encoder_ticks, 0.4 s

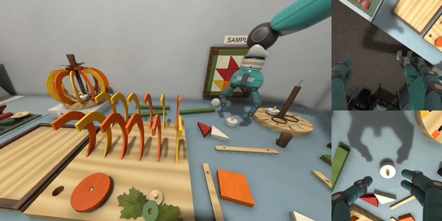R joints 95 89 -113 97 113 -56 173, 407 -424 35, -6 15 -99, -93 -38 -1, 55, tips 0 -37 146, 12 36 146, -12 35 146. L joints 107 110 -70 124 -61 101 -49, 299 370 316, 0 0 -100, 0 -100 0, 126, tips 0 75 145, 12 -74 147, -12 -74 147. Torso joints 475. Base. Head -25 29. Camera 190 -39 234, 79 -37 -48, -43 -90 0
3124,3060,766,3155,3338,1413,4012,55,0,-37,146,12,36,146,-12,35,146,3266,3302,1248,3457,1355,3201,1491,126,0,75,145,12,-74,147,-12,-74,147,475,0,0,2048,1761,2373

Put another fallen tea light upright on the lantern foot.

3106,3036,793,3134,3335,1366,3819,55,0,-37,146,12,36,147,-12,35,146,3266,3303,1248,3458,1355,3201,1491,126,0,75,145,12,-74,147,-12,-74,147,475,0,0,2048,1760,2373
